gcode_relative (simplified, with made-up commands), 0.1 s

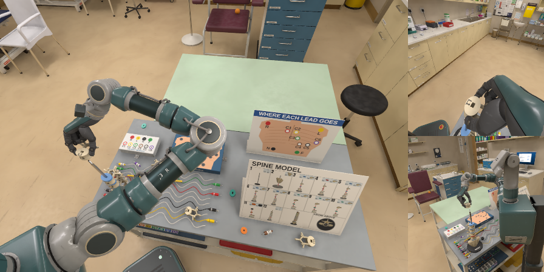R 339 -179 417, -39 31 -87, 61 80 2, 23, tips 16 21 124, 16 72 126, 6 45 63, -10 43 56, -22 42 50. Base. Camera -174 -336 969, 50 -29 -82, -55 -83 -5

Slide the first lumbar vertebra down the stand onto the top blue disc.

G91 G1 X-1.2 Y0.1 Z-2.1 A0.0 B0.0 C0.0 S7.6
